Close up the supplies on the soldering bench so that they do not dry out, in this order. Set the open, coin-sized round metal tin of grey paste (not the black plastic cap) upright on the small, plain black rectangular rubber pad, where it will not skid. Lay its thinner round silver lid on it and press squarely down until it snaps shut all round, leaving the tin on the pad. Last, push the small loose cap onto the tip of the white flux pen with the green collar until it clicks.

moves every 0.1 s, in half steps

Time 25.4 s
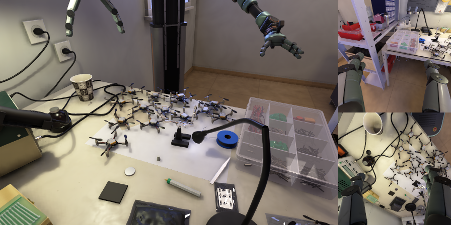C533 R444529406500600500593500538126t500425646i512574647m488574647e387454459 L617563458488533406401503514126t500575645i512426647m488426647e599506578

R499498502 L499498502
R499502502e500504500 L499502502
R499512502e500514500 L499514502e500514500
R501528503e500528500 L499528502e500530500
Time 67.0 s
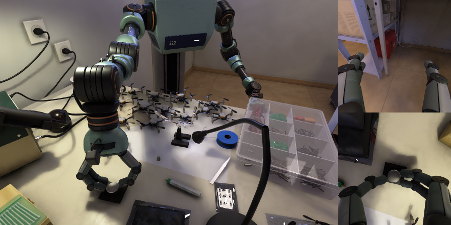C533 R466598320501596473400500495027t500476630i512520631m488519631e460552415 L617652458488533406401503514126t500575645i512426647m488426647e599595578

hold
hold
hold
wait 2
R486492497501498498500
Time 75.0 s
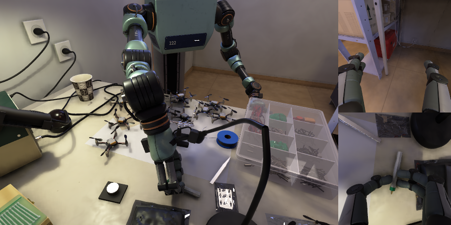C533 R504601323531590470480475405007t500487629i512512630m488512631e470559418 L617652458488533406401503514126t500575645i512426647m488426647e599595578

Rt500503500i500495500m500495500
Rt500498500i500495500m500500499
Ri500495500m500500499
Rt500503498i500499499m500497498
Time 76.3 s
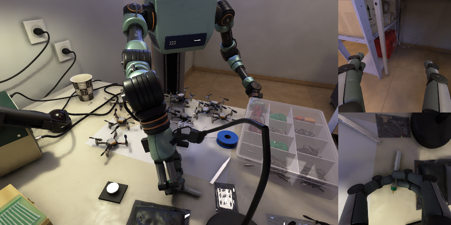C533 R504600323531590470480475405001t500489629i512502628m488512632e470559418 L617651458488533406401503514126t500575645i512426647m488426647e599594578

R499460502t500507496i500499500e500462500 L499460502e500464500
R499448502e501454498 L499450502e504456501
R499444502e501454498 L499446502e506454502
R499450502e500456500 L500452500e502458501
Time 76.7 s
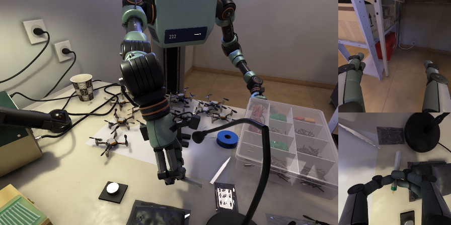C533 R504590323531590470480475405000t500489630i512502628m488512632e470550418 L617641458488533406401503514126t500575645i512426647m488426647e600585579

R497458501e500458500 L500460500e499462497
R497460501e500458500 L499462502e497462497
R499458502e500458500 L499458502e499460497
R499460504e500460500 L499460502e499462497
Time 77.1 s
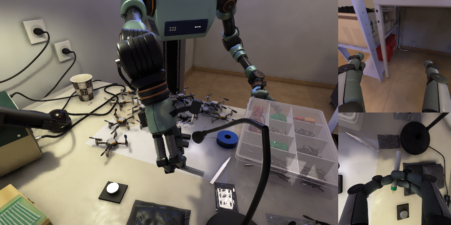C533 R504582323531590470480475405000t500489630i512502628m488512632e470542418 L617633458488533406401503514126t500575645i512426647m488426647e600577579

R499458502e500458500 L500458500e499460497
R499464502e500458500 L499462502e497464497
R499472502m500488493e500464500 L499472502e492470493
hold
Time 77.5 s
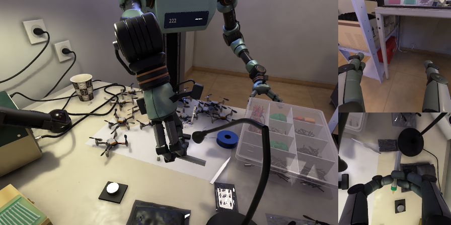C533 R504574323531590470480475405000t500489630i512502628m488512632e470533418 L617625458488533406401503514126t500575645i512426647m488426647e599569578

hold
hold
hold
hold
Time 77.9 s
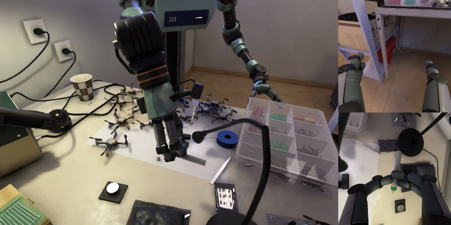C533 R504575323531590470480475405000t500489630i512502628m488512632e470533418 L618625458488533406401503514126t500575645i512426647m488426647e599568578

hold
hold
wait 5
Rt500506497m500487492
hold
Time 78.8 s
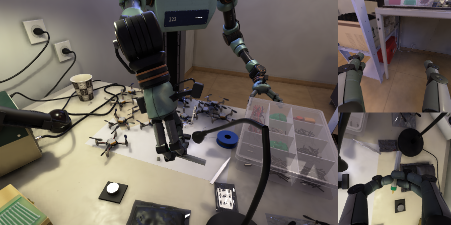C533 R504574323531590470480475405000t500489630i512502628m488511632e470533418 L617625458488533406401503514126t500575645i512426647m488426647e599568578

R499494504501500498500 L496494499499502497500t500495500i500505500m500505500
R499480515507504492500 L486484491494506494500t500488500i500512500m500512500
R499464527513508485500 L474472483489510488500t500488500i500512500m500512500
R499450540519512481500 L463462477483514482500t500490500i500511500m500511500
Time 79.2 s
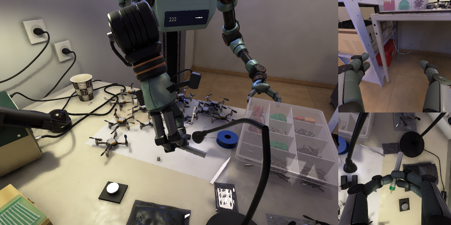C533 R504569326536589474475483405001t500488631i512501628m488510631e468534418 L614621455485529405402510519109t500564646i512438647m488438647e598569577

R506444551525512477500 L456454473480518477500t500493500i500511500m500511500
R524446561527512475500t500508495m500489494 L455450472479518476500t500494500i500511500m500511500
R540452568527510475500 L455450472477518475500t500495500i500511500m500511500
R557464576525506475500 L456452473477518475500t500494500i500511499m500511499
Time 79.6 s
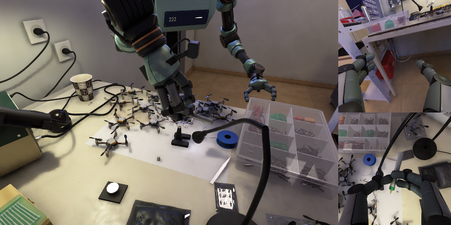C533 R510559340550586487466506406001t500488631i512501628m488510631e466538419 L604611449476517404409531528089t500556646i512450647m488450647e594572575

R566474579525504475500 L456450473477518475500t500493500i500511495m500511495
R574486582525504477500 L456448473477518475500t500492499i500512490m500512490
R578494583522502478500 L458450475477518475500t500491499i500513485m500513485
R579500586520500479500 L458450475474518477500t500491496i500511488m500511488
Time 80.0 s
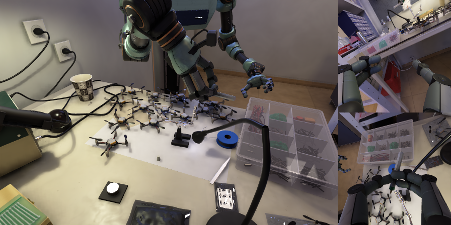C533 R527556357564577499466527410001t500488631i512501628m488510631e469547424 L595600443466506406421552532064t500547645i512466635m488466635e591575571

R574502582518500479500 L459454478476516477500t500491493i500510493m500510493
R571506583518500477500 L459452478474516477500t500491490i500510498m500510498
R570508587519500475500 L460454480474516477500t500488487i500506499m500506499
R567508590519502475500 L462456481474516477500t500489490i500505499m500505499
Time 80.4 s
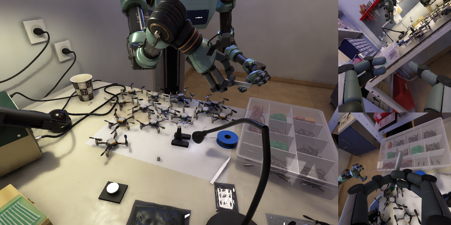C533 R543558376576565508472544415001t500488631i512501628m488510631e473558434 L586591438455495411435571529040t500534633i512476631m488476631e587579565

R562508592520502473500 L461458483474516477500t500491494i500503500m500503500
R554508596520502471500 L463458483474516477500t500494498
R547506598521502469500 L463458483474514477500t500495500
R536506599522504467500 L465460484475514475500t500496500
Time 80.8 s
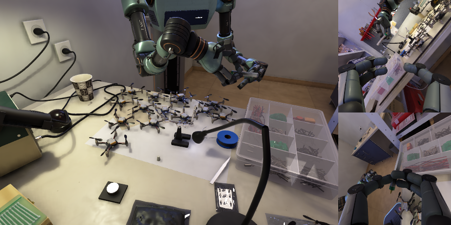C533 R554559396588546515481561423001t500488631i512501628m488510631e477571449 L578582434444487418452585520030t500526629i512478631m488478631e585582558

R523506596520506465500 L465462484475514475500t500495499i500502499m500502499
R505508597518508464500t500509494m500490495 L467464485475514475500t500497500i500501500m500501500
R490508594515510467500 L468466487474514477500t500498499i500503499m500503499
R473512592510512470500 L470468488474514477500t500495498i500505498m500505498
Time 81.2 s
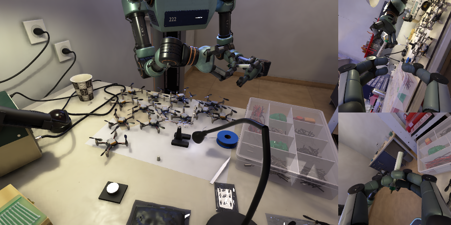C533 R555560416597521512492573432000t500488631i512501628m488511631e474582472 L571575431434484427470595506025t500522629i512480630m488480630e583584550

R460516588505512472500 L470466488474514477500t500500501i500499500m500499500
R462514569501508479500 L472468489475514475500t500501501
R471508547501504485500 L474470489474514477500
R486504523 L477474488472512476500
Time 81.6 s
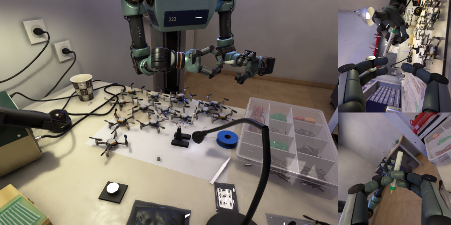C533 R548563429600507506499575434000t500489631i512501628m488511632e465586494 L565568429424483438487599489026t500522629i512479630m488479630e582585540

R496502507501500498500 L479474489472512476500
L480474489474512477500
L482474492474512477500
L484476492474510477500
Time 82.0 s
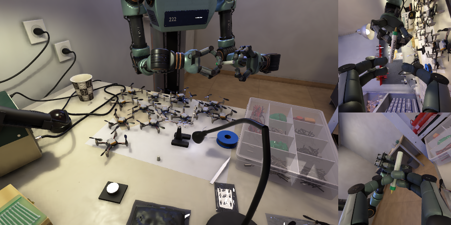C533 R548563429600507506499575434000t500489631i512501628m488511632e464586496 L561563426416486448503595470026t500522629i512479630m488479630e581585531

L485478493475510479500
L489482496482508485500
L491488497487506489500
hold
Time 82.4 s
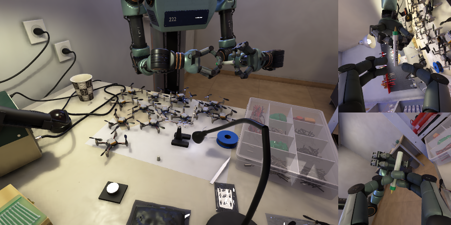C533 R548563429600507506499575434000t500489631i512501628m488511632e464586496 L558560425412489454511590458026t500522629i512479630m488479630e581584525

hold
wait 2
L499496502
L499496504
hold
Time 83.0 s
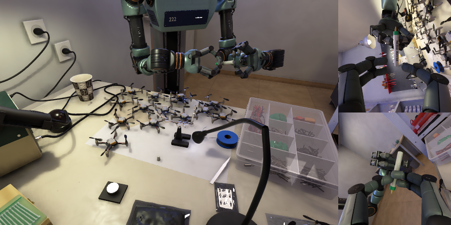C533 R548563429600507506499575434000t500489631i512501628m488511632e464586496 L558560426412489454511590458026t500522629i512479630m488479630e581584525

hold
L498498499
L485498493504500501500
L475498487509502503500
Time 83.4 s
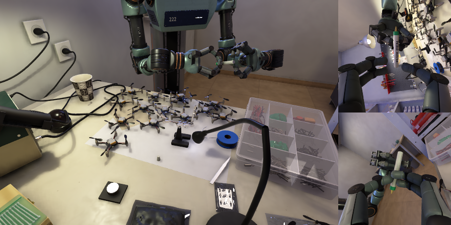C533 R548563429600507506499575434000t500489631i512501628m488511632e464586495 L557560425412489454510591460026t500522629i512479630m488479630e580584524

L471498486509502503500
L477498488506502502500
L480496491
L484496492
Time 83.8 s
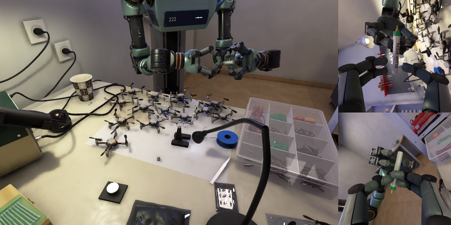C533 R548563429600507506499575434000t500489631i512501628m488511632e464586496 L552560422412489454508593463026t500522629i512479630m488479630e575584521

hold
L496498501
hold
hold
Lt500495500i500504500m500504500
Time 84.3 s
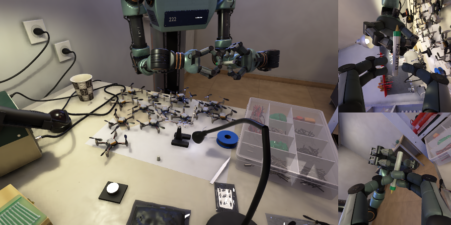C533 R548563429600507506499575434000t500489631i512501628m488511632e464586496 L551560421412490454508593463026t500522629i512479630m488479630e573584520

Lt500494500i500505500m500505500
hold
Lt500497500i500505500m500505500
Lt500498500i500505500m500505500
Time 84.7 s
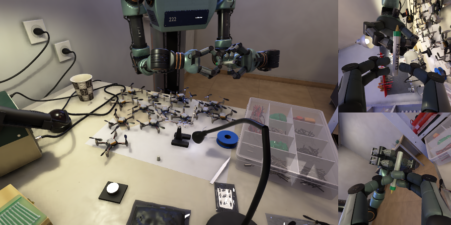C533 R548563429600507506499575434000t500489631i512501628m488511632e464586496 L551560421412490454508593463015t500516630i512485630m488485630e573584520

Lt500498500
Lt500497500i500505500m500505500
Lt500496500i500505500m500505500
Lt500501500i500505500m500505500
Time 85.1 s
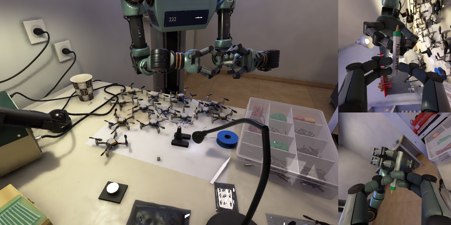C533 R548563429600507506499575434000t500489631i512501628m488511632e464586496 L551560421412490454508593463009t500515630i512489631m488489631e573584520

Lt500496497i500503498m500503498
Lt500490493i500507495m500507495
Lt500484489i500510492m500510492
Li500510493
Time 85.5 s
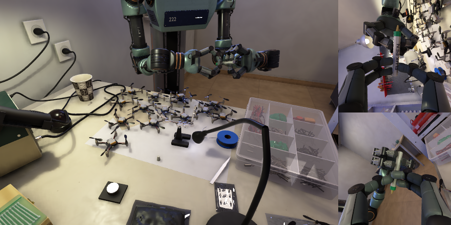C533 R548563429600507506499575434000t500489631i512501628m488511632e464586496 L551560421412490454508593463006t500513628i512490629m488490629e573584520

Lt500485491i500512494m500512494
Lt500486492
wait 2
Rt500506496m500492495
Rt500502499m500497499
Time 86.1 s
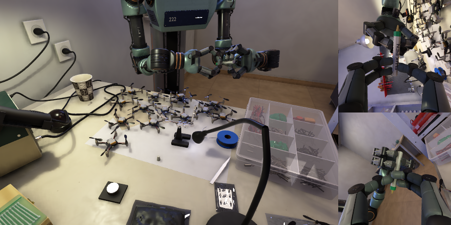C533 R548563429600507507499575434000t500489631i512501628m488511632e464586496 L551560421412490454508593463006t500513629i512490630m488490630e573584520

Rt500499500i500501500m500501500
Rt500498500i500502500m500502500
Rt500496500i500504500m500504500
Rt500495500i500506501m500505500
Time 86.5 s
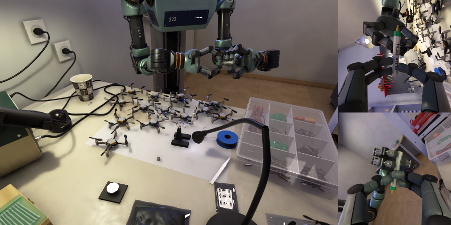C533 R548563429600507506499575434003t500487631i512503628m488513632e464586496 L551560421412490454508593463006t500513629i512490630m488490630e573584520

Rt500492499i500514502m500508499
Rt500494499m500505499
Rt500497499i500510502m500503499
hold
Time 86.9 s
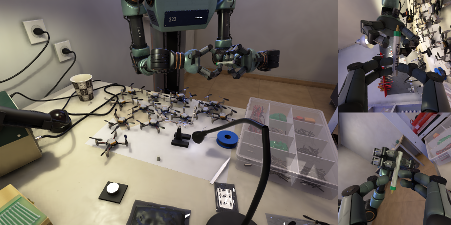C533 R548563429600507506499575434020t500480630i512516630m488519631e464586495 L551560421412490454508593463006t500513629i512490630m488490630e573584520

Ri500503501
hold
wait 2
R476494496500498500500
R464490488502494501500
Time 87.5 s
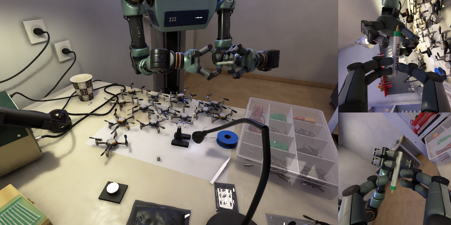C533 R546563429599507507499575434021t500480630i512518630m488519631e461586494 L551560421412489454508593463006t500513629i512490630m488490630e573584520

R500486475506484502500
R549482460511474504500
R575478447516474514500
R570478437517478525500 L504500499502500501500
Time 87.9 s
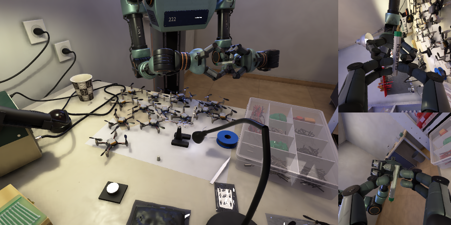C533 R552560421597510523505580440020t500481629i512518630m488518630e469584476 L551560421412490454508593463006t500513628i512490630m488490630e573584520

R550482432515488530500 L503498491510498501500
R534490429514498534500t500499502 L503498480517494499500
R516492427515506537500 L513500468527490496500
R502494425513512536500 L522502461533490496500
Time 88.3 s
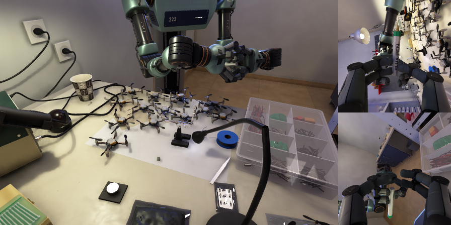C533 R560558406591529529488586450021t500480630i512518630m488519631e480574456 L553561417414496450510596475006t500513629i512490630m488490630e575583518

R492494423511516535500 L523504457537488498500
R484496427512518534500 L523506457536486499500
R477496429511522531500 L522504459535484501500
R473496430509524530500 L522504461535484501500
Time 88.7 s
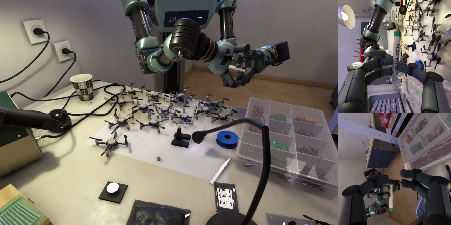C533 R557558389584549522461584462021t500480630i512518630m488519631e481564442 L559563407419511443511599503006t500513629i512490630m488490630e577581511

R470498433509524528500 L521504463533484503500
R465498434509526528500 L521504463533482503500t500486491m500512492
R459498433508528526500 L518506464535480503500
R456498437506530525500 L517506468534480505500
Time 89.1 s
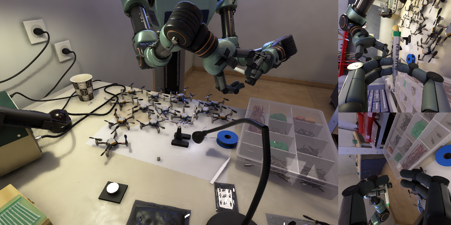C533 R550558374576564511439576477021t500480630i512518630m488519631e480556434 L563564399426524437507595529006t500513628i512490630m488490630e578578504

R453498438506530525500 L517506468532480506500
R452500442507530523500 L517506470532480506500
R450502443507530523500 L514506471532480506500
R446506446506530525500 L511508472533480509500
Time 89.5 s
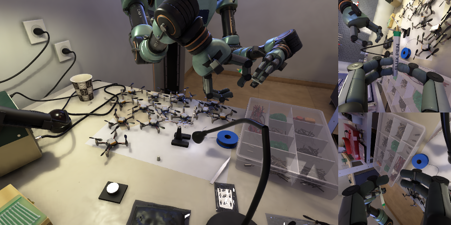C533 R539559361564577499423564496021t500480630i512518630m488519631e478550428 L567566392434536434496586551006t500513628i512490630m488490630e578575498

R441506449506532525500 L511506474533480509500
R442508453507532523500 L508504477531480508500
R439510456505530523500 L507506479531480508500
R437514460504528525500 L504506480531480508500
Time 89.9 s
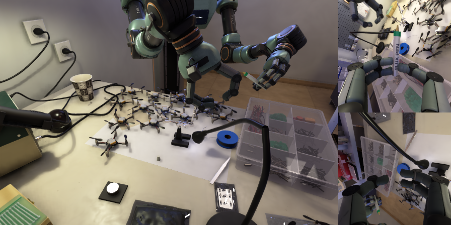C533 R527561349549587491415549518021t500480630i512518630m488519631e476544424 L569569386441548435482571568006t500513628i512490630m488490630e577572492

R436520466506530527500 L502504482533480509500
R434524469506530527500 L501504484533480509500
R432530475505526529500 L500502487531482508500
R432534481504524531500 L497500489529484508500
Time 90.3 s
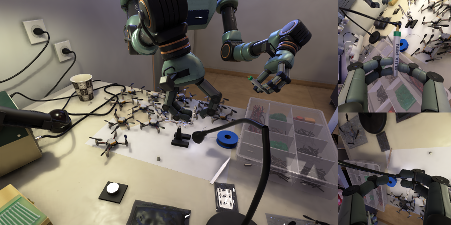C533 R512567342528595487413531537021t500480630i512518630m488519631e475540422 L569570382446559440467551579006t500513628i512490630m488490630e576567486

R437540492506522532500 L498500493523488508500
R439548499508520534500 L499498496515492505500
R443554506509514535500 L500498500508496503500
R447560514509510535500
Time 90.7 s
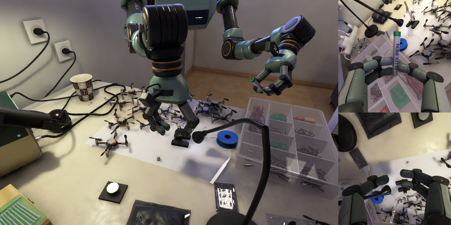C533 R498578341502600490414507551021t500480630i512518630m488519631e475538421 L569570381448564444460540583006t500513628i512490630m488490630e576564483

R454564516508508532500
R466564514506506525500
R478558509503504516500
R489546507
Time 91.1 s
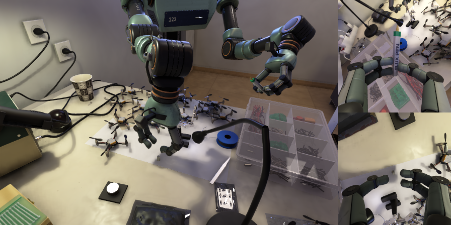C533 R490592343484599496417489555021t500480630i512518630m488519631e477540422 L569571381448564444460539583006t500513628i512490630m488490630e576564483

R498526506499500502500
R501508504
hold
hold
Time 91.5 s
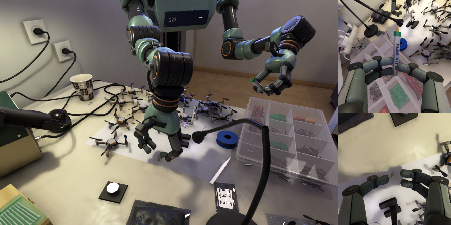C533 R489596343483598496417488555021t500480630i512518630m488519631e477541423 L569571381448564444460540583006t500513628i512490630m488490630e575564483

Li500511494m500513491
hold
hold
R501496504
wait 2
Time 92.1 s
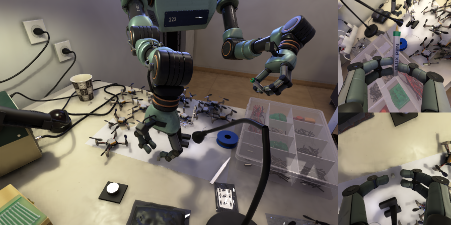C533 R489596343483598496417488555021t500480630i512518630m488519631e477541423 L569571381448564444460540583006t500513628i512490630m488490629e576564483

hold
R501508503
R502518501
R502520501
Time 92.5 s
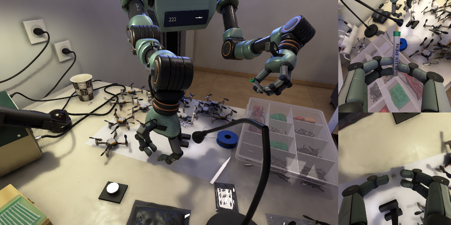C533 R490598343483598496417488555021t500480630i512518630m488519631e477540423 L569571381448564444460540583006t500513628i512490630m488490629e576564483

R499514502
R499512504
R499512504
hold
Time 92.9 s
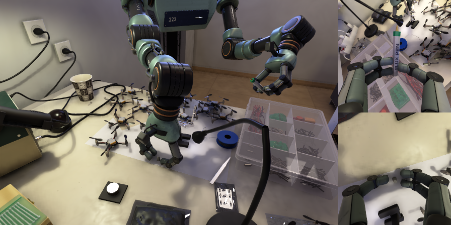C533 R490602343483598496417488555021t500480630i512518630m488519631e477540422 L569571381448564444460540583006t500513628i512490630m488490629e576564483

hold
hold
Rt500505500i500495500m500495500
hold
Rt500505500i500495500m500495500
